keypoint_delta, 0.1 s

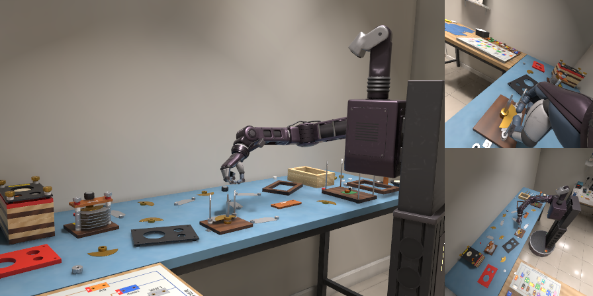R 50 329 1334, 16 94 -30, -81 -5 -59, 1, tips 15 26 89, 16 43 89, 5 36 59, -8 34 53, -16 29 51. Base. Camera 455, 0 15 99, 100 -1 0

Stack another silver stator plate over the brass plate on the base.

R499505500494501497501501503t500500500i500499501m500500500r500500500l500501499 B500500500
